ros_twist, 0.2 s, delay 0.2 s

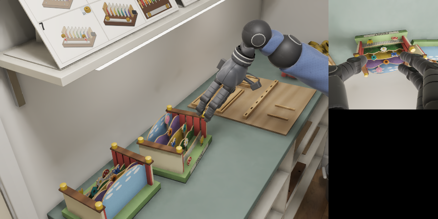R 708 -499 1027, 41 -18 -90, 69 71 17, 71, tips 0 -47 176, 15 46 178, -15 46 178. Base. Camera 984 385 1595, -12 -84 -52, -98 19 -7

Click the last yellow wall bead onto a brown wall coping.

twist: {linear: {x: -0.013, y: -0.002, z: 0.002}, angular: {x: 0.00, y: 0.00, z: 0.00}}
gripper: {position: 0.071}
thumb: {thumb_x: 0.000, thumb_y: 0.000, thumb_z: 0.000}
index: {index_x: 0.000, index_y: 0.000, index_z: 0.000}
middle: {middle_x: 0.000, middle_y: 0.000, middle_z: 0.000}
cmd_vel: {linear: {x: 0.000, y: 0.000}, angular: {z: 0.00}}
